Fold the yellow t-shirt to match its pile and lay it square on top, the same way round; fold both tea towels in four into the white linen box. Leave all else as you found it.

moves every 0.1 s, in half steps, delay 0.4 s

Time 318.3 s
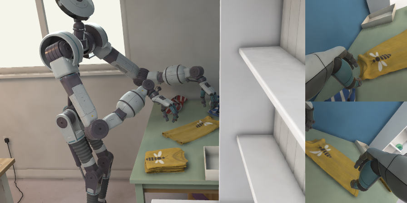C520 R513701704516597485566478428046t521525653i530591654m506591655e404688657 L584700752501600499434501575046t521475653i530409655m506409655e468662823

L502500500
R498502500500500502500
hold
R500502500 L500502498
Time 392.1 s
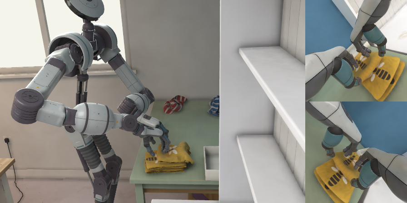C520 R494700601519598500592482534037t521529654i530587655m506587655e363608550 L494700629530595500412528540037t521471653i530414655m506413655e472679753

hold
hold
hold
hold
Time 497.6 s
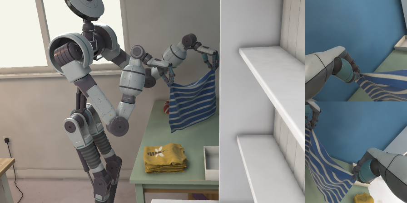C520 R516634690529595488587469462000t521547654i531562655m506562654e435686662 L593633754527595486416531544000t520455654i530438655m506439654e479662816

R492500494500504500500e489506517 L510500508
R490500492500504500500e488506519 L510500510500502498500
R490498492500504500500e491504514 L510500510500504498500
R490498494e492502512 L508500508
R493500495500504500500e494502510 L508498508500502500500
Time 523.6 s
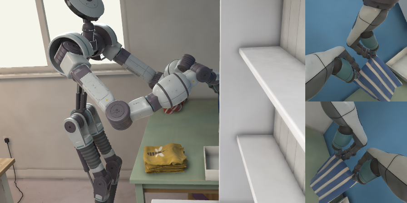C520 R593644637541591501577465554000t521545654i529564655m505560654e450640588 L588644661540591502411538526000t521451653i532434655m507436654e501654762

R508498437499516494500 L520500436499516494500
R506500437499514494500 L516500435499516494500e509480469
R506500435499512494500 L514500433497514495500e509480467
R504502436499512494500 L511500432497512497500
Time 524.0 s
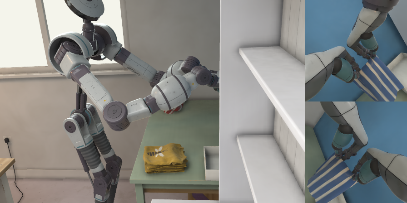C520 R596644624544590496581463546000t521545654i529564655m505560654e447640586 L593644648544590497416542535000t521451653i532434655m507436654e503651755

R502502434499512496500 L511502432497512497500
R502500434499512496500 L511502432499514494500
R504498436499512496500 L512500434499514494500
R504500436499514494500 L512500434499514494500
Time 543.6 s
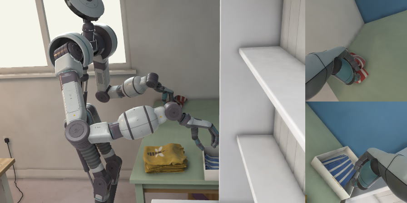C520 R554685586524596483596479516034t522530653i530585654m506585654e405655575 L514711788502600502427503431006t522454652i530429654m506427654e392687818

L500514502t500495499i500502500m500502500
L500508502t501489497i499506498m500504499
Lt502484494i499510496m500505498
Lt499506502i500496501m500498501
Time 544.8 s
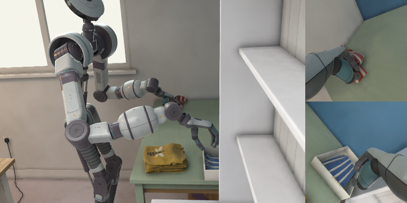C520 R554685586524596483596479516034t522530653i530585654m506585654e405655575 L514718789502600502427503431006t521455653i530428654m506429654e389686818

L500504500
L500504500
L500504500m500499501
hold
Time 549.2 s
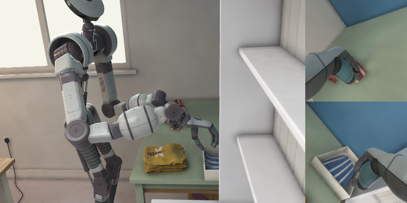C520 R554685586524596484596479516037t521529653i530587654m506587654e405655575 L523719720501600501427501432007t522456653i530429655m506428655e413699766

R484490549515478505500 L511440520498502502500
R482488568507476505500 L520444532500504502500
R482492582501478506500 L526450543
R481494586499482506500 L527458549500502500500
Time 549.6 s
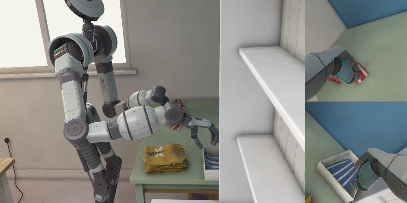C520 R553683589522597502595478521042t521527653i530589654m506589654e404652572 L524709721501600500426500432006t522455653i530429655m506428654e416699765

R481494588499482504500 L528464551500502500500e531494528
R479496587501482504500 L528468551500502500500e531494530
R479496587501482504500 L528472551500502500500
R479502589499482504500 L526476550500502500500
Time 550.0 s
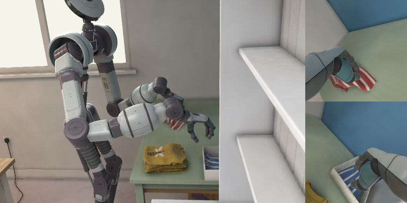C520 R549680605519598507592480535042t521527653i530589654m506589654e406652573 L529698729500600500425500434006t522455653i530429655m506429654e423698768

R481502588499480504500 L523476548
R479504587499480504500 L523478548502502498500
R479508587499482504500 L521480547
R479510587499482504500 L521480547e519494531
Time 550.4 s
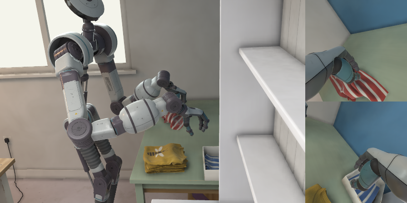C520 R545680624515598508587483547042t521527653i530589654m506589654e408654575 L534692740500600499424500435006t522455653i530429655m506429654e429697774

R480510584498482502500 L521482547502500500500
R480514584497482503500 L521486547
R481514586497482505500 L521486547502502498500
R481516586499482504500 L518488545
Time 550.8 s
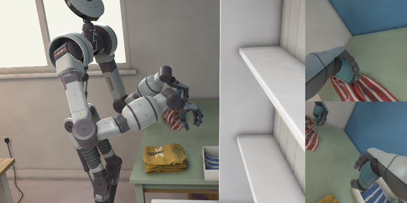C520 R540681642511599508580486559042t521527653i530589654m506589654e413656579 L539688749501600500423501436006t522455653i530429655m506429654e433696779

R481516586499480504500 L518488543502500498500
R481516586498482502500 L516490544502500498500
R483516588498484502500 L516492542
R483522588498484502500 L513494540502500500500e505492530
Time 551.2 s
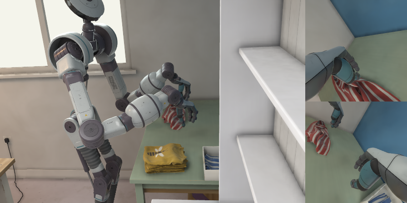C520 R536685661508599507572489569042t521527653i530589654m506589654e419660584 L543685759502600501423502436006t522455653i530429655m506429654e435694785

R484522586497486503500 L513492540502500498500
R486524583497488503500 L513492538502500498500
R484526586498488502500 L512496534502500498500
R486528585498486500500 L512494534
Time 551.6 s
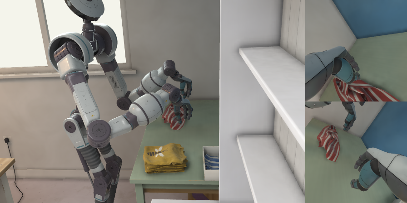C520 R532688679505600507563492578042t521527653i530589654m506589654e425664592 L547683768502600502423503436006t522455653i530429655m506429654e437693789

R488530585498486500500 L510494535502500498500
R489530578498488502500 L509496533
R489528570498490502500 L508498527
R492524557498492500500 L507500521502500498500
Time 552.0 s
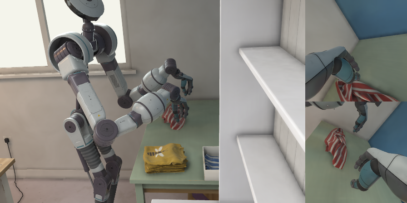C520 R529694697503600505555494583042t521527653i530589654m506589654e431668602 L550681776504600503423505436006t522455653i530429655m506429654e437692794

R494520546498492500500 L504500518
R494512530 L503500512
hold
hold
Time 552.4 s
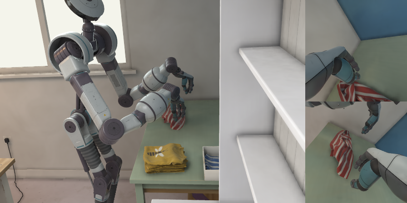C520 R527700712501600503549497587042t521527653i530589654m506589654e436671611 L551681782505600504423506436006t522455653i530429655m506429654e437691797

hold
R498500502t500501500i500501500
R489500513500496500500t500504500i500497500m500497500
R475500526500492502500t500508500i500494500m500493500 L500500500
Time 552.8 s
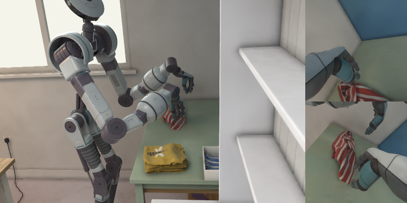C520 R527702716501600503547497588042t521527653i530589654m506589654e437671614 L552681784505600504423507436006t522455653i530429655m506429654e437691798

R465500537498488502500t500510500i500490500m500490500
R459498544499486504500t500510500i500489500m500489500
R456498551499486504500t500510500i500489500m500489500
R456500551499486504500t500508500i500496500m500495500
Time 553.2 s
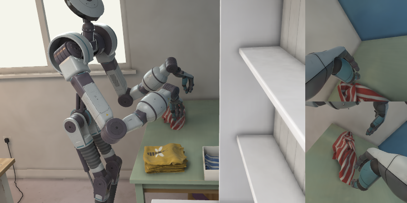C520 R524702718501600503544497590036t521530653i530587654m506586654e437672614 L552681783505600504423507436006t522455653i530429655m506429654e437691798

R456502551499486504500t500502500i500496500m500496500
R458504550499488504500i500499500m500499500
R458516550499488504500t501505498i500495499m500497499
R462524548497490505500t500500501i500499500m500499500
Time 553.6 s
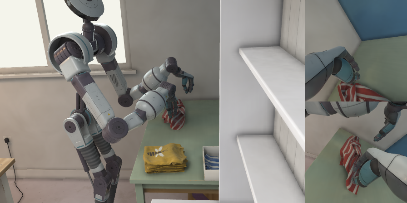C520 R515702728498600501535499594011t521542653i530575654m506573654e439673619 L552681783505600504423507436006t522455653i530429655m506429654e437691798

R467528544497490505500t500501500
R473528537499492504500t501508498i499495498m500497499
R478526530500494502500t500501500i500499500m500500501
R484520520500496502500t500503499i500498499m500499499
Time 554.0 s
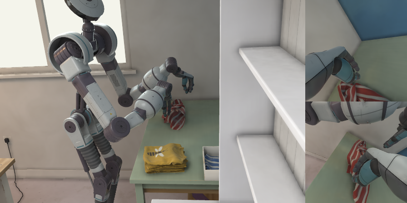C520 R507705739495600500527502596006t522545652i530571654m506571654e440675625 L552681783505600504423507436006t522455653i530429655m506429654e437691798

R490512510t500507498i500496499m500497499
Rt500497501i500502501m500501500
R500500500
hold
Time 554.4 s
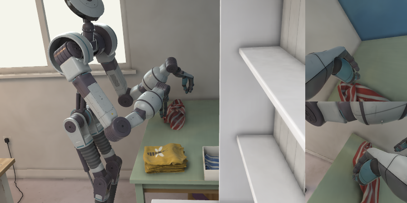C520 R502710745493600499522503597002t522547652i530570654m506570654e440677630 L552681783505600504423507436006t522455653i530429655m506429654e437691798

hold
R500508500
R500516500
R500522500498500500500
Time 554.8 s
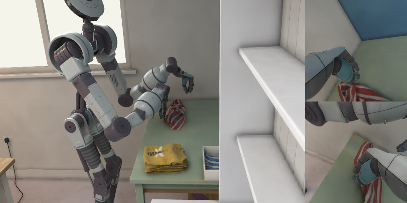C520 R501710746492600499522503598005t522545653i530571654m506571654e440677630 L552681783506600504423507436006t522455653i530429655m506429654e437691798

R502522500
R500520500
R500518500
R500514500
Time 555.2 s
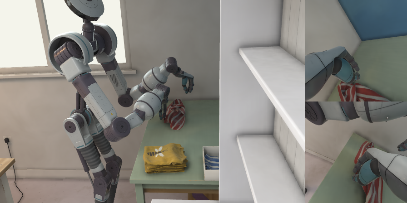C520 R501713746492600498522503598006t522545653i530571655m506571654e439678630 L552681783505600504423507436006t522455653i530429655m506429654e437691798

R500510500
hold
hold
R500500500
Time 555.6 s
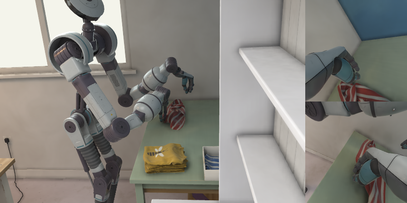C520 R501717746492600498522504597006t522545653i530571655m506571654e438678630 L552681783505600504423507436006t522455653i530429655m506429654e437691798

hold
hold
R500502500
hold
R500504500
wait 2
R500502500
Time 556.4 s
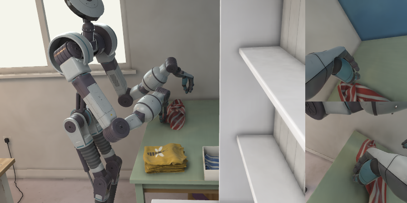C520 R501718746492600498522504597006t522545653i530571655m506571654e438678630 L552681783506600504423507436006t522455653i530429655m506429654e437691798

hold
R500504500
R500502500
hold
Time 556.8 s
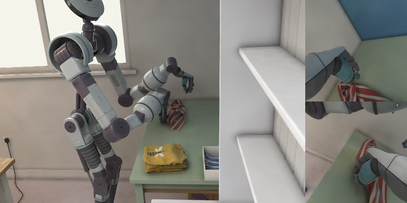C520 R501718746492600498522504597006t522545653i530571655m506571654e438678630 L552681783505600504423507436006t522455653i530429655m506429654e437691798

hold
hold
hold
R500504500
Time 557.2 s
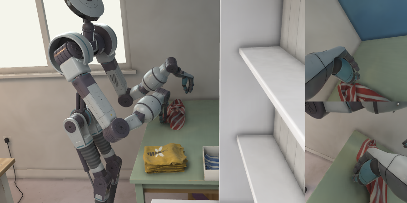C520 R501719746492600498522504597006t522545653i530571655m506571654e438679630 L552681783506600504423507436006t522455653i530429655m506429654e437691798

hold
R498506500
hold
hold
R500504498m500501501
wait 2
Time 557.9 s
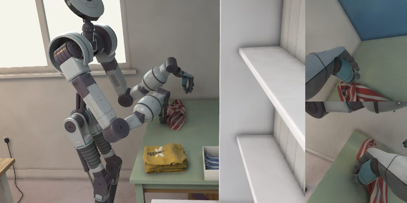C520 R501720746492600498522504597006t522545653i530571655m506571654e437679631 L552681783506600504423507436006t522455653i530429655m506429654e437691798

R500506498m500502501
R499506496
R498504492m500502502
R497504486
R495506479
R495506470
R494506464
R493506459
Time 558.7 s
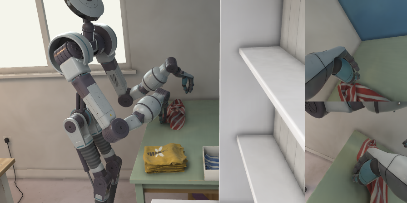C520 R501719745493600498522503598006t522545653i530571655m506571654e437679629 L552681783505600504423507436006t522455653i530429655m506429654e437691798

R493506450
R492504448
R492504446
R491504449
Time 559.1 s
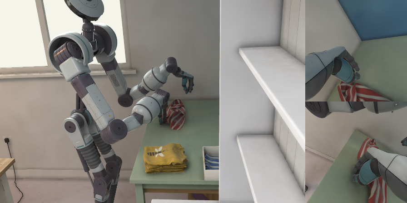C520 R500719739493600499522503598006t522545653i530572655m506571655e434678624 L552681783505600504423507436006t522455653i530429655m506429654e437691798

R491506449m500501500
R491504449
R491504449
R492504448
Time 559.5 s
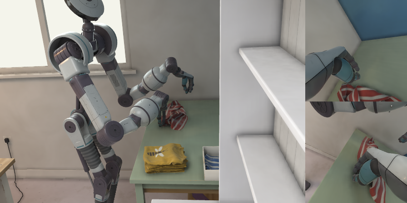C520 R498719729493600499522503597006t522545653i530572655m506572655e430676615 L552681783506600504423507436006t522455653i530429655m506429654e437691798

R493504450
R492504457
R494504462
R496504472m499500500
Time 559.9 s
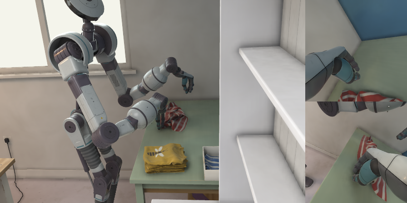C520 R496719719493600498522503597007t522545653i530572655m506572655e425674607 L552681783506600504423507436006t522455653i530429655m506429654e437691798

R497504478
hold
Rm500500501
hold
